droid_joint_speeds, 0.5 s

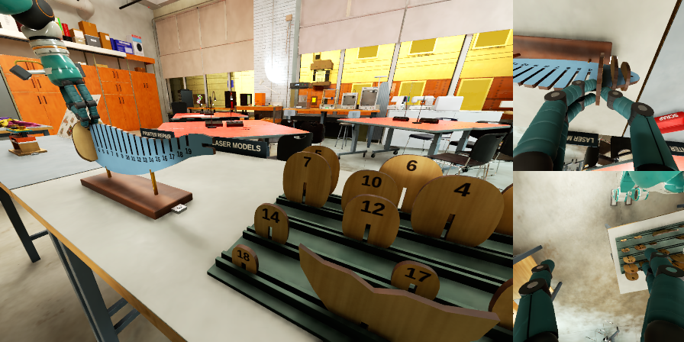R joints 19 147 19 88 -30 109 111, 292 -329 1332, 0 0 -100, 0 100 0, 126, tips 0 -75 146, 12 74 147, -12 74 147. L joints 69 118 -86 63 -51 74 59, 274 749 1018, 16 -3 -99, -20 98 -6, 3, tips 0 10 146, 12 -9 147, -12 -10 147. Torso joints 472. Base. Head 41 20. Camera 178 61 1064, 71 62 -34, 66 -75 0

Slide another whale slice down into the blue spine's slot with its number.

[0.00, 0.00, 0.00, 0.00, 0.00, 0.00, 0.00, 0.00, 0.000, 0.000, 0.000, 0.000, 0.000, 0.000, 0.000, 0.000, 0.000, 0.23, 0.11, 0.09, 0.31, -0.23, 0.13, 0.24, 0.78, 0.000, 0.032, -0.001, 0.000, -0.023, 0.000, 0.000, -0.021, 0.000, 0.000, 0.000, 0.000, 0.000, 0.00, 0.00]
